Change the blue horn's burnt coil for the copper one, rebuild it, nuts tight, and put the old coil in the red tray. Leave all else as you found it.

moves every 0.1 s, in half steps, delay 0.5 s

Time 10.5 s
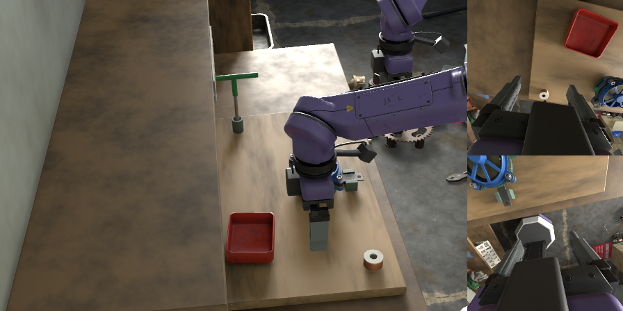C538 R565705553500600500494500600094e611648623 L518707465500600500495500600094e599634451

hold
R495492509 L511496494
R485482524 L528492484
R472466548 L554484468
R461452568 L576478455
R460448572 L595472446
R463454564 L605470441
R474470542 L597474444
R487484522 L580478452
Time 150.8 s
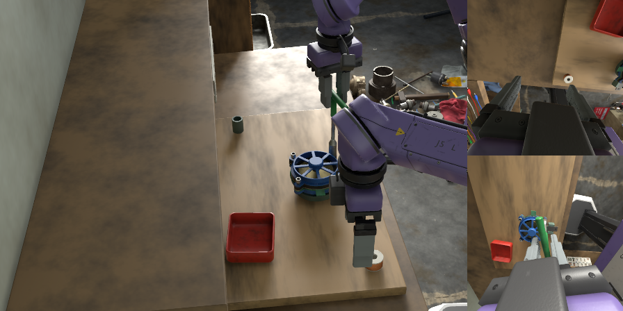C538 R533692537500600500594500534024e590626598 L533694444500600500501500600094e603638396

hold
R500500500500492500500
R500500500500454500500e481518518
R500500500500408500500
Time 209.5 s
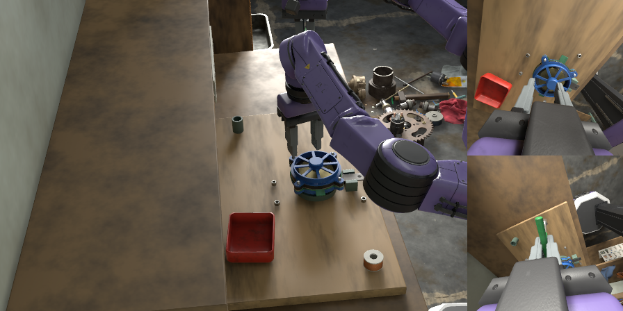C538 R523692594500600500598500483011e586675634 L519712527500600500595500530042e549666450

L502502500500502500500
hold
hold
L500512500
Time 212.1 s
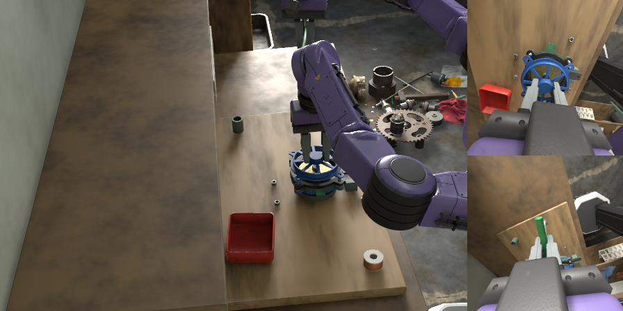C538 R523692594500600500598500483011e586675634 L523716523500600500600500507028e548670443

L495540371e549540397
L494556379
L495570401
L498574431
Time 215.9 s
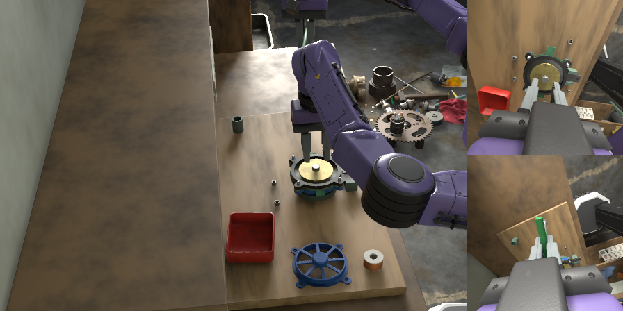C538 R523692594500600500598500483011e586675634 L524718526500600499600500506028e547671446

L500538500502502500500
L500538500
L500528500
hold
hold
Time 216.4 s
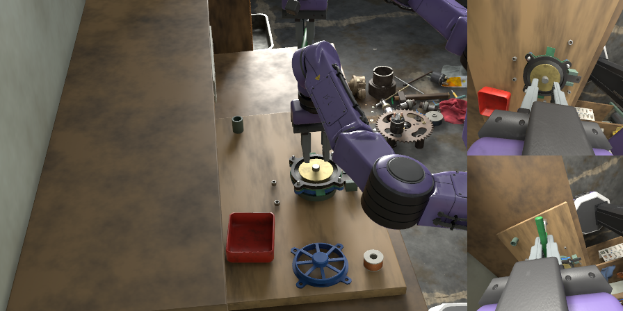C538 R523692594500600500598500483011e586675634 L524718526500600500600500507028e547672446

hold
L502498498500500500471
hold
hold
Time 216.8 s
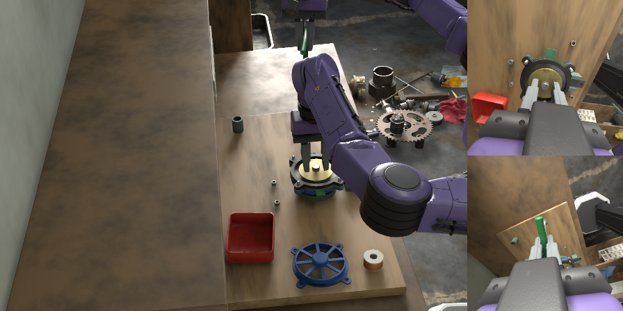C538 R523692594500600500598500483011e586675634 L523724526500600500600500506028e547675445

hold
L500496500e500504500
L500478500e501496504
L500458500e503482505
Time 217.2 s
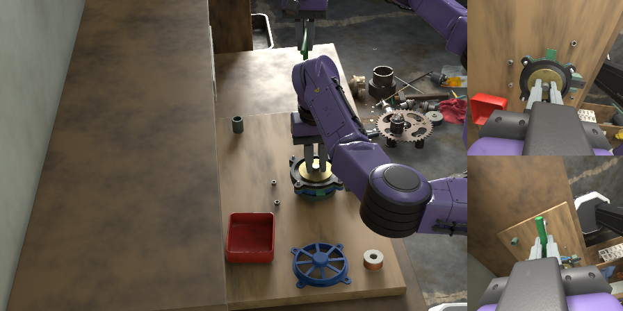C538 R523692594500600500598500483011e586675634 L524725526500600501600500506015e547675445

L497440495e506468501
L489436486e507466495
L466450460500502500500e504480481
L442470434500506500500e503496463
L423490409500506500500e502514447
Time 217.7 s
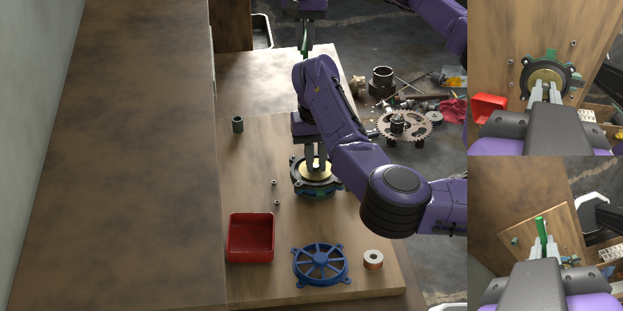C538 R523692594500600500598500483011e586676634 L523723526500600501600500506015e547676445

L415498399500508500500e502518447
L412502397498508500500e503522453
L412508397498508500500
L415522401498508502500
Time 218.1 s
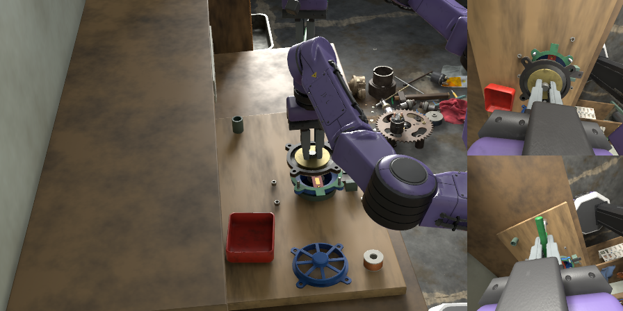C538 R523692594500600500598500483011e586675634 L520714522500600500600500505015e548670444

L420532406500508502500
L436538423e500534478
L452534442498504500500e500532488
L473522469
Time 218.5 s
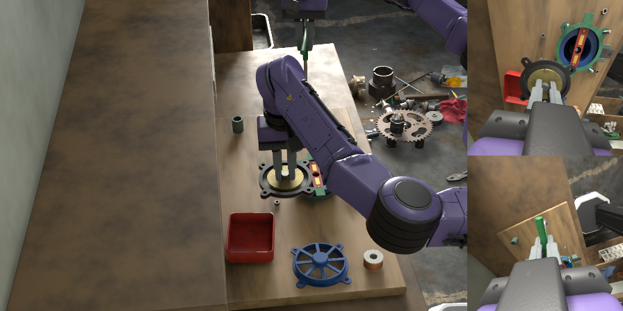C538 R523692594500600500598500483011e586675634 L505713505500600500600500500015e548673435

L489510488498502500500
hold
hold
hold
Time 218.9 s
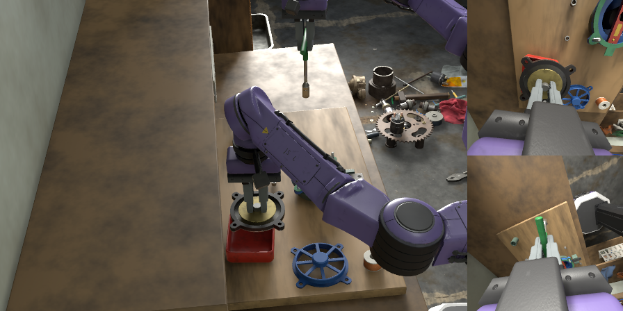C538 R523692594500600500598500483011e586676634 L493718491500600501600500496015e548678429

hold
hold
hold
hold
hold
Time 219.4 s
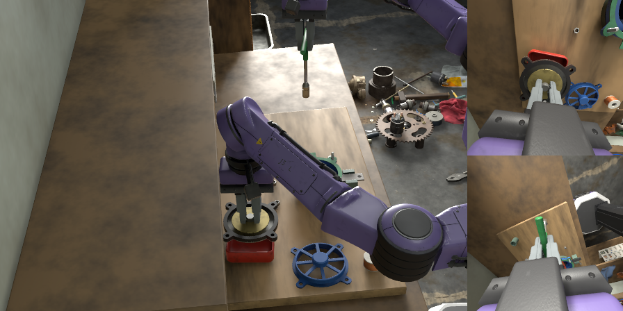C538 R523692594500600500598500483011e586675634 L490721487500600500600500495015e548681429

L500510500
L500520500
L500528500
L500526500502500502500
L502520500
L502514500
L502506500500500500500
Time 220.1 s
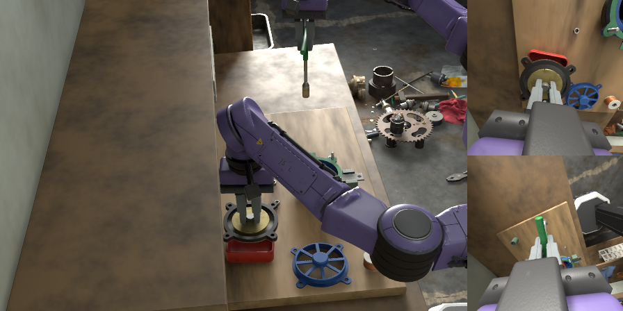C538 R523692594500600500598500483011e586675634 L490722487500600500600500495015e548681429

hold
hold
L500500500500500500513
hold
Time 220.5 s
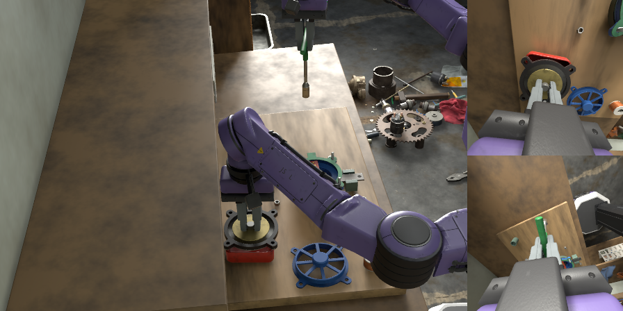C538 R523692594500600500598500483011e586675634 L490727487500600500600501495015e548684428

hold
hold
L500496500
L502482502
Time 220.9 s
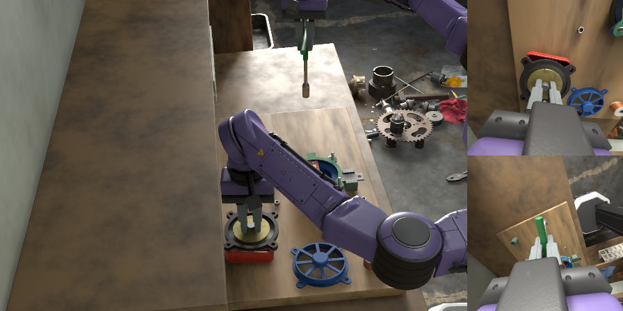C538 R523692594500600500598500483011e586675634 L490727487500600500600500495015e548684428

L507466507
L526462527500498500500e500482508
L547468552500496500504
L566480575500494500500
L574486583500494500500
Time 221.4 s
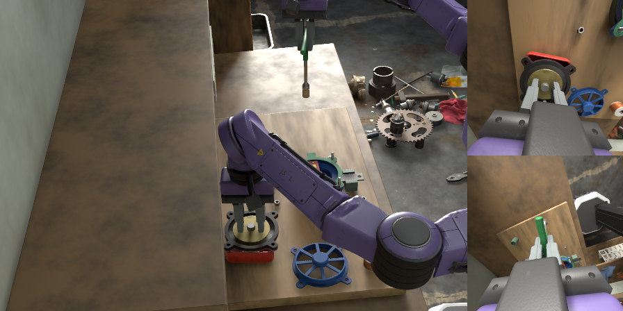C538 R523692594500600500598500483011e586675634 L490727487500600500600500495028e548684428

L579490588500494500500e494482532
L579492588500492500500e495482536
L579494588500492498500e494484544
L576498587500492498500e496480550
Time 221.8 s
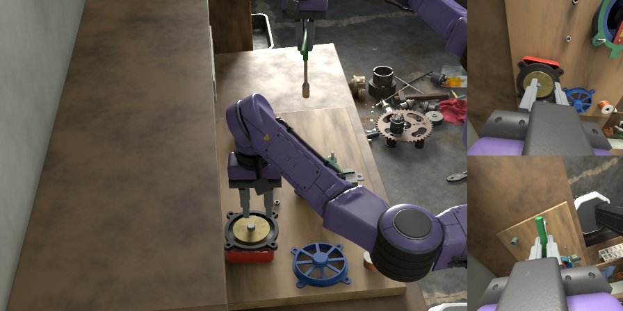C538 R523692594500600500598500483011e586676634 L494721493500600500600500496032e548681429

L574498585e498484549
L571500578502494500500e498484549
L554514558e497498537
L534524536502496500500e498506521
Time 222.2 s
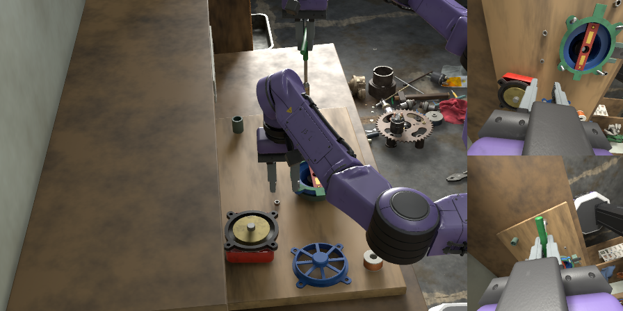C538 R523692594500600500598500483011e586675634 L508719508499600500600501501032e548677434

L516524517e498514509
hold
L500502500500500500500
hold
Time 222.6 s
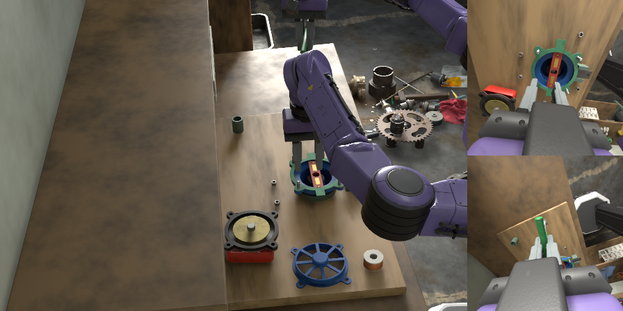C538 R523692594500600500598500483011e586675634 L521719523500600500600500504032e547674443

hold
L500500500
hold
hold
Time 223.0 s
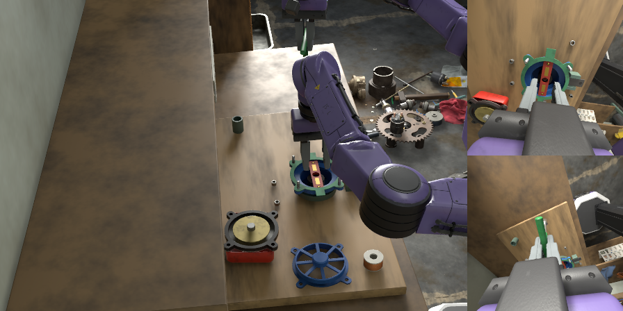C538 R523692594500600500598500483011e586676634 L524723526500600500600500506032e547675445

L500502500
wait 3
L502512498
L502526498500498500500
L502536498
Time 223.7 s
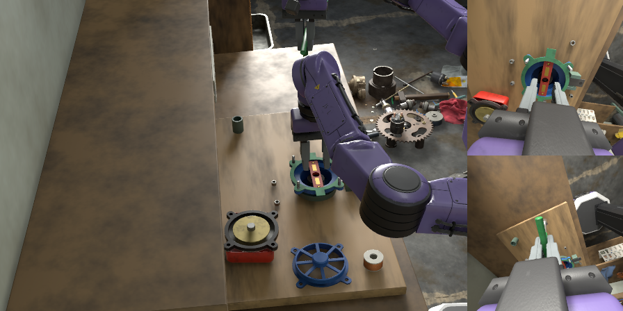C538 R523692594500600500598500483011e586676634 L524723526500600500600500506032e547675446

L500536498
L500526498
hold
hold
hold
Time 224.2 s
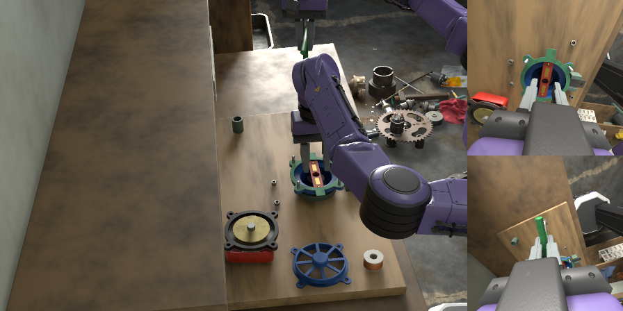C538 R523692594500600500598500483011e586676634 L524725526500600500600500506032e546676445

hold
hold
L500498500500500500468
hold
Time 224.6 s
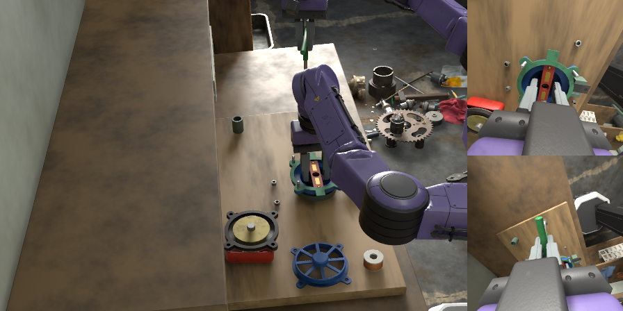C538 R523692594500600500598500483011e586676634 L523730526500600500600500506032e546679445

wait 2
L502498500
L502494500
L500490500
L500488500
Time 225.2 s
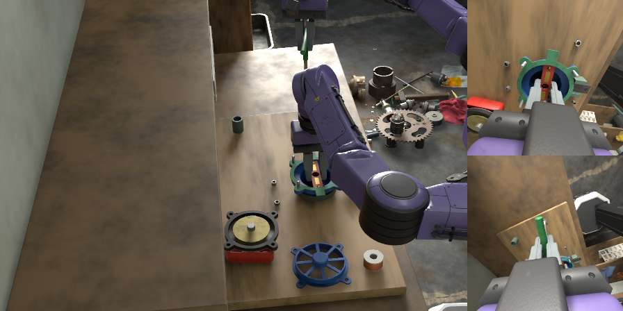C538 R523692594500600500598500483011e586676634 L523730526500600500600500506019e546679445

L500490500e500502500
L502490500
L500492500
hold
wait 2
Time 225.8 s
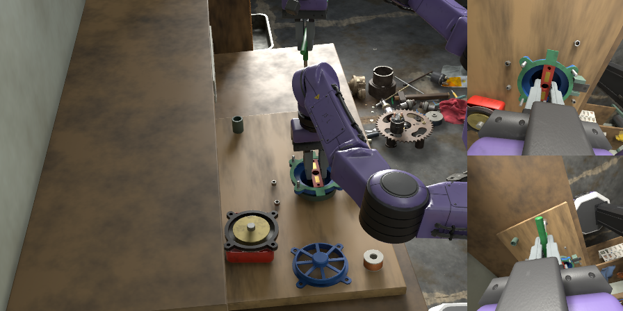C538 R523692594500600500598500483011e586676634 L523729526500600500600500506019e546678445

L501498496
hold
L501498494
L501500494
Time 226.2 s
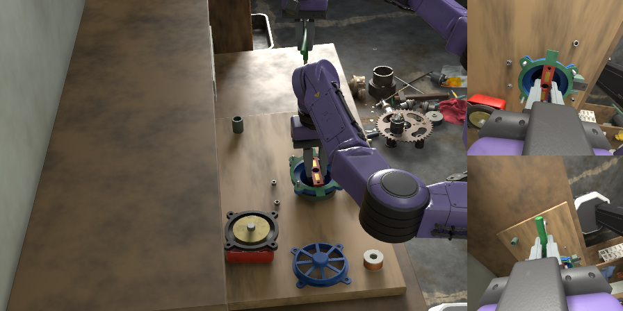C538 R523692594500600500598500483011e586676634 L523727526500600500600500506019e546678445

L501500494
hold
hold
hold
L500480500
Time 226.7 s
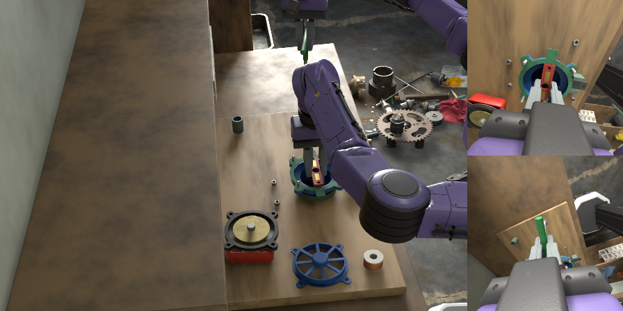C538 R523692594500600500598500483011e586676634 L524727525500600500600500506019e546677445

L502462498
L509450482
L517454462e507476464
L527470431e511486431
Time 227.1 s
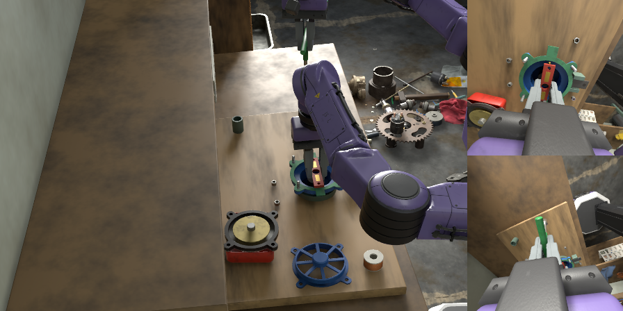C538 R523692594500600500598500483011e586676634 L524727525500600500600500506019e546677444

L536486405e517496403
L543498387e526500387
L547510387e533506387
L536544413e524528418
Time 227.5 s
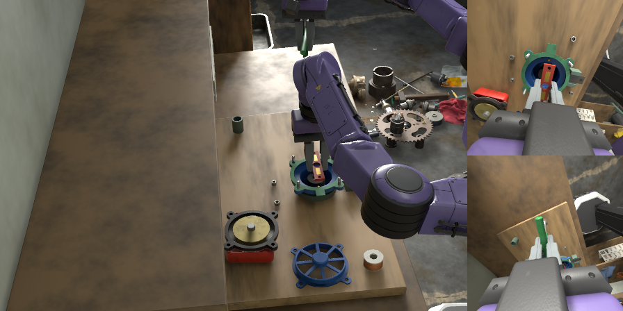C538 R523692594500600500598500483011e586676634 L524721523500600500600500506019e547674443

L522578447e513546451
L510596478e502558477
L503584493e498554490
L502560500
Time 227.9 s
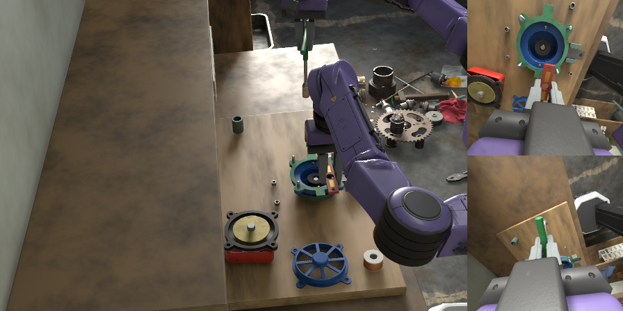C538 R523692594500600500598500483011e586676634 L530718507499600501600501506019e550673428

L502538500500500500500
L502520500
hold
L500502500
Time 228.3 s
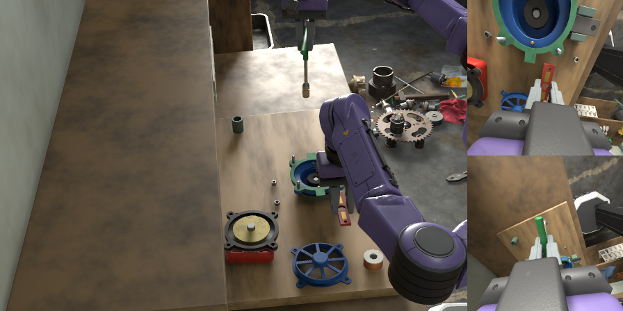C538 R523692594500600500598500483011e586676634 L534731498500600500600500506019e553679417

hold
hold
L500502500500500500513
hold
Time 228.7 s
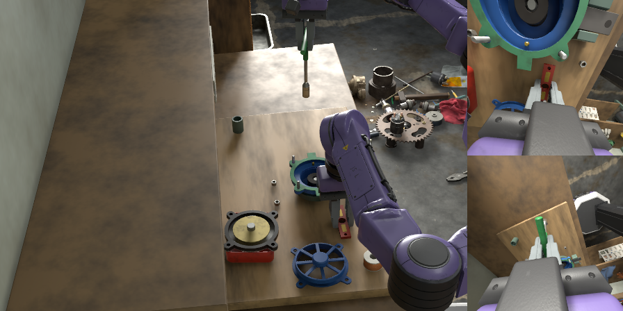C538 R523692594500600500598500483011e586675634 L534737498500600500600500506019e552684416

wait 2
L500490500
L500472500
L498444502
L498420509e500452510
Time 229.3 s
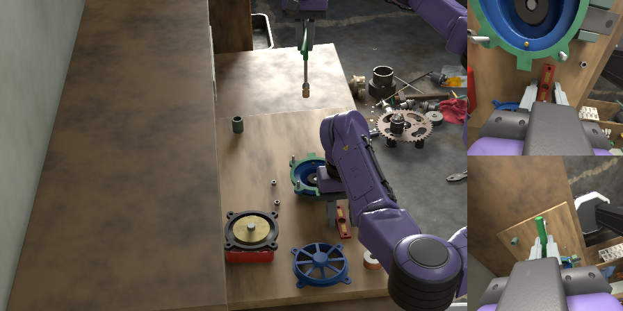C538 R523692594500600500598500483011e586675634 L534738498500600500600500506032e552685416

L489414527e494450530
L480426555e483456560
L468452584500500500506e475470589
L463476603e472482607
L460498606500500500500e476500607
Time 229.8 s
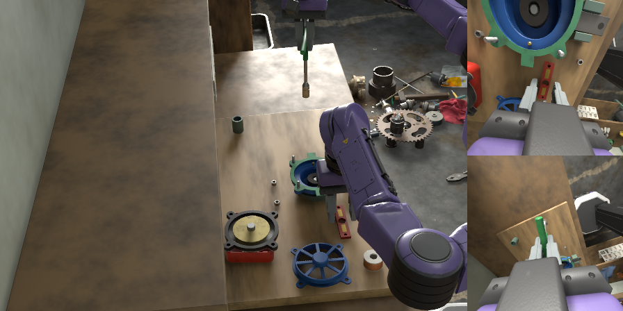C538 R523692594500600500598500483011e586675634 L534732498500600500600500506032e553682416

L463516599e482512604
L471532577
L483544546
L492542520
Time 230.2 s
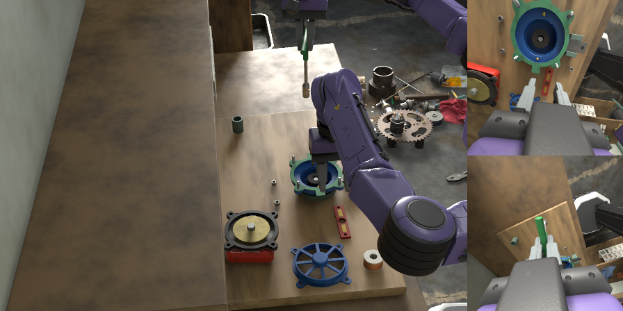C538 R523692594500600500598500483011e586676634 L530720509500600500600500506038e550674425

hold
hold
hold
hold
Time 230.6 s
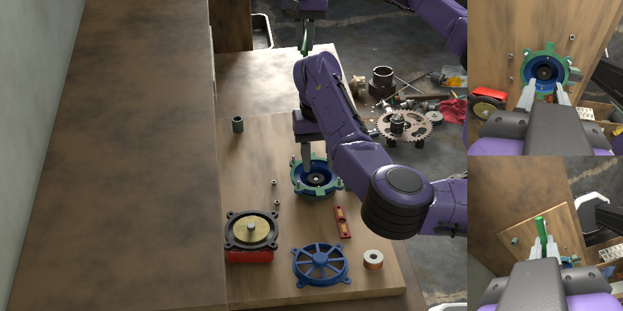C538 R523692594500600500598500483011e586676634 L524723525501600499600499506038e547674443

L502510500
L502520498
L502528498
L500528498e497524496
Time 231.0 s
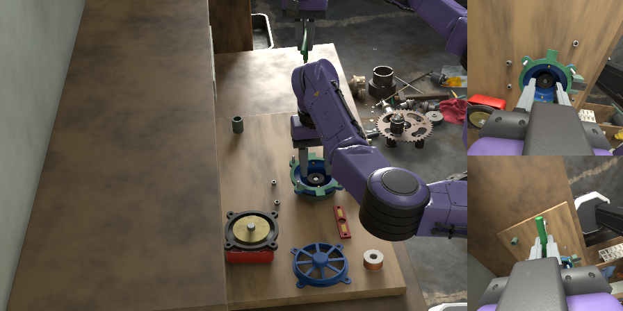C538 R523692594500600500598500483011e586676634 L524727526500600500600500506038e546677446

L500526500
L502524500
L502518500
hold
hold
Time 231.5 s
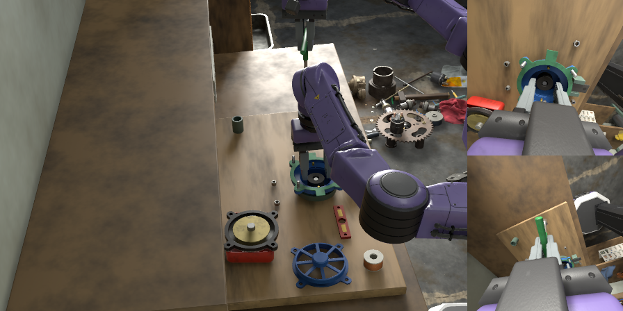C538 R523692594500600500598500483011e586676634 L524730526500600500600500506038e546679445

hold
L500498500500500500462
hold
hold
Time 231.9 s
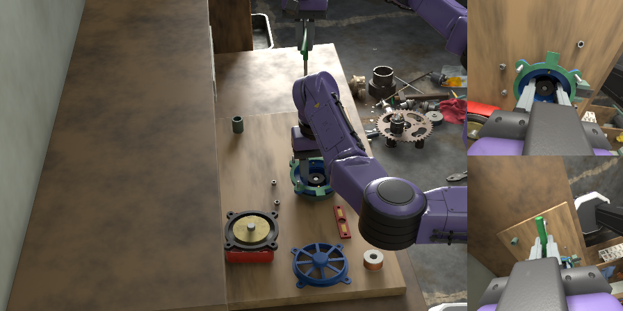C538 R523692594500600500598500483011e586675634 L524734526500600500600500506038e546682445

hold
L502496500
L502480500
L500458498
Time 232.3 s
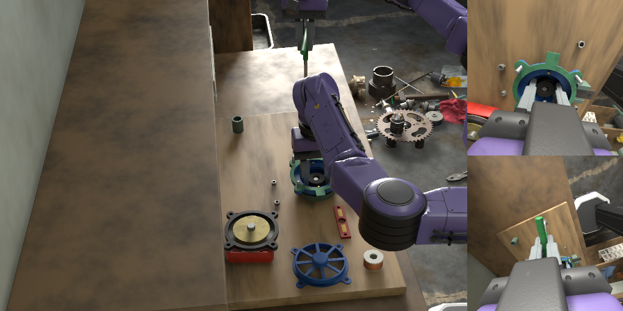C538 R523692594500600500598500483011e586675634 L524734526500600500600500506035e546682445

L500440498e504468499
L500430498e505464503
L500430492
L496434480
L489452447
L481474414e509494425
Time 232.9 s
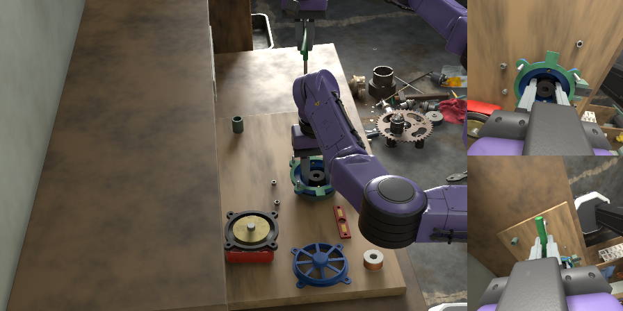C538 R523692594500600500598500483011e586675634 L524732526500600500600500506034e546680445

L475494385e513510402
L473508375e518520396
L478540388e520536404
L482572412e516554425
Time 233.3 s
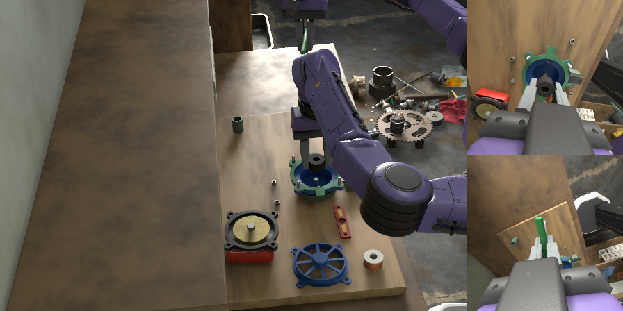C538 R523692594500600500598500483011e586675634 L524720525500600500600500506034e547673445

L490592449e509560453
L495588476e504556477
L499568494
L502544498
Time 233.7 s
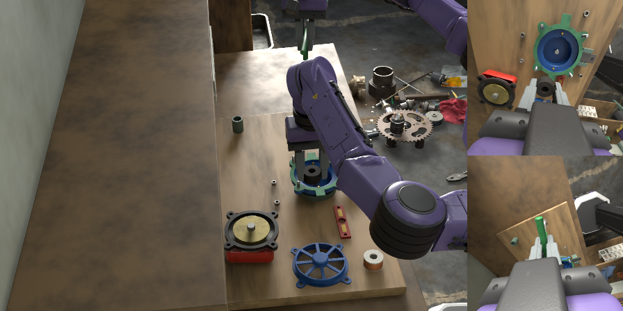C538 R523692594500600500598500483011e586676634 L520717508500600501600500506034e549673430

L502522500
hold
hold
hold
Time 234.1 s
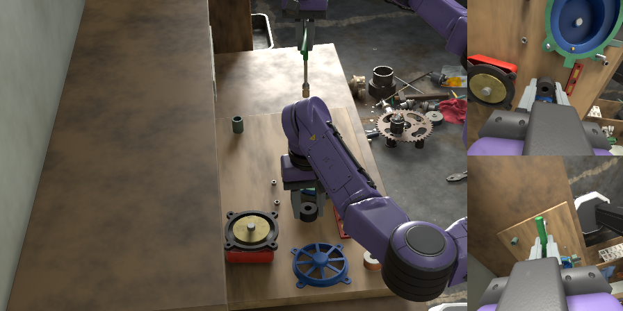C538 R523692594500600500598500483011e586675634 L517730496500600500600500506034e551683420

L500504500500500500514
hold
L500502500
hold
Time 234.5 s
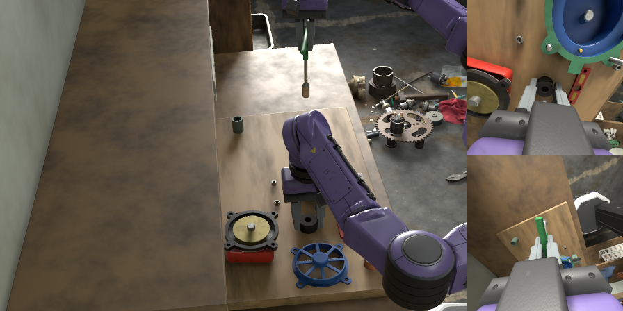C538 R523692594500600500598500483011e586675634 L517736496500600500600500506034e551686419

L500488500
L500472500
L511456492
L526446476
L550452455e528476446
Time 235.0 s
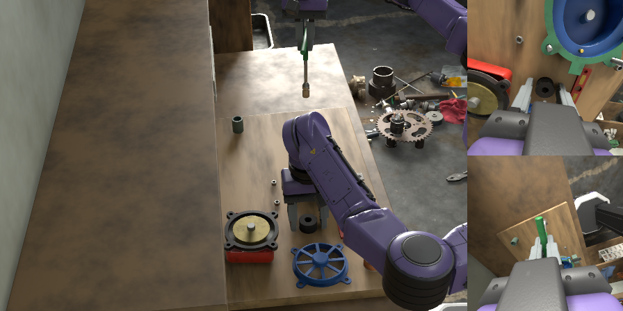C538 R523692594500600500598500483011e586675634 L517736496500600500600500506048e551686420

L569468435
L583484424
L588492419
L588492421e566498413
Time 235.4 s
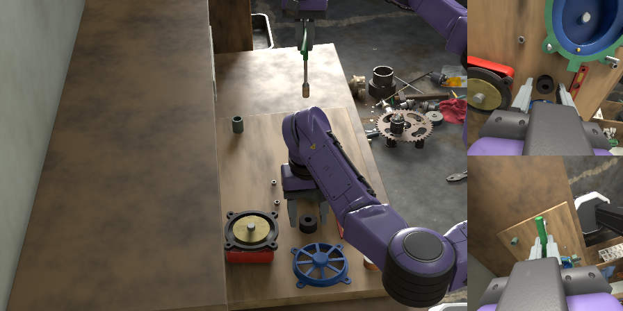C538 R523692594500600500598500483011e586675634 L517732496500600500600500506048e551683419

L584494422e568504423
L571504435
L550518453500502498500
L527524474
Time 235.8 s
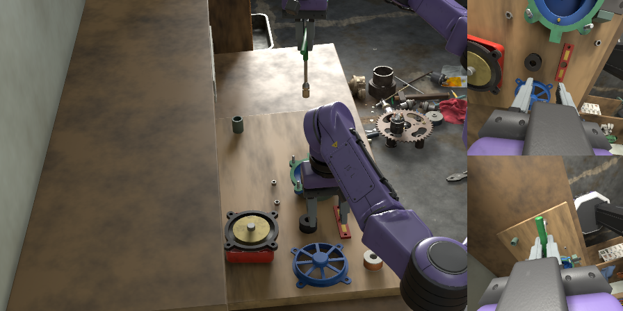C538 R523692594500600500598500483011e586676634 L528726487499600500600501506048e557680408

L512518489
hold
hold
hold
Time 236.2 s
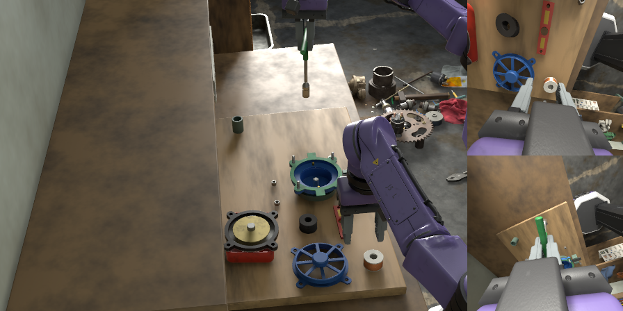C538 R523692594500600500598500483011e586676634 L542725473499600500600501506048e569680394

L500516498
L498530498
L498540498
L500536500
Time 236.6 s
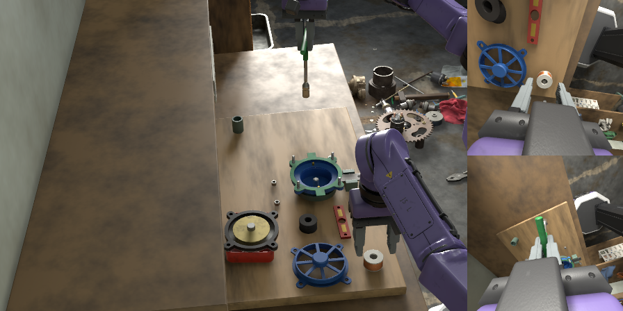C538 R523692594500600500598500483011e586676634 L546728470500600500600500505048e573681391

L500522500
L502510500500498500500
hold
hold
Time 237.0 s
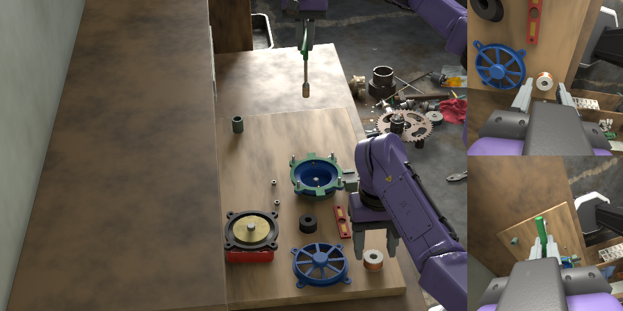C538 R523692594500600500598500483011e586676634 L546731470500600500600500506048e573682391

L500500500
L500500500500500500460
L500500500500500500460
L500500500500500500460
